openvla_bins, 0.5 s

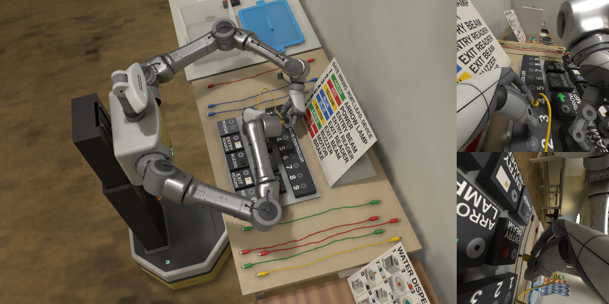R 124 -159 1889, 34 -27 90, -93 -22 29, 1, tips 18 40 122, 18 64 125, 7 49 67, -11 47 59. L 226 -119 1851, -49 67 56, -46 -74 49, 0, tips 18 -39 122, 19 -64 123, 7 -48 68, -11 -47 60. Base. Camera 2399, -13 -55 -83

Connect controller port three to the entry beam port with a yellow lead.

128 130 131 128 128 128 0 129 128 128 128 128 128 128 128 129 128 128 128 128 131 132 128 127 129 1 128 128 128 128 128 128 128 128 128 128 128 128 128 128 128
